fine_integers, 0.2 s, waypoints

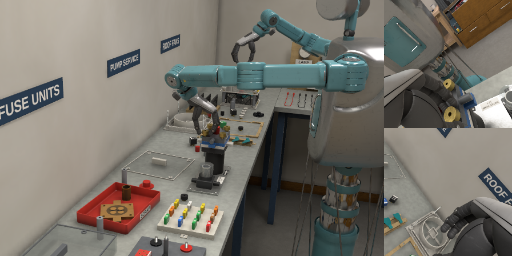R 473 -339 345, 1 0 -100, 97 26 0, 36, tips 14 21 124, 24 72 125, 6 73 125. L 518 201 177, -1 1 -100, 96 28 -1, 24, tips 16 -27 124, 25 -66 126, 6 -67 126. Base. Camera 190 1695 699, 23 -92 -32, -97 -26 4
47300,-33909,34506,19095,24879,20,3610,1447,2149,12406,2380,7246,12512,630,7272,12533,51759,20063,17668,-18773,-25014,50,2435,1635,-2721,12401,2466,-6650,12560,615,-6661,12553,0,0,0

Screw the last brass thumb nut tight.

47300,-33911,34501,19096,24880,19,3601,1460,2124,12408,2377,7251,12510,627,7278,12530,51764,20034,17680,-18733,-25044,16,3000,1535,-2421,12401,2369,-6994,12556,612,-6963,12558,7,-17,-6
